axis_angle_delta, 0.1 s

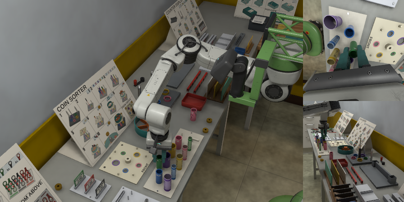R 666 348 94, 0 0 -100, 93 37 0, 24. Base. Camera 274 1164 1098, 36 -70 -62, -89 -45 -1

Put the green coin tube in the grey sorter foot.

position: 0.7 -1.3 4.2; gripper: 1.4
base: 0.0 0.0 0.0
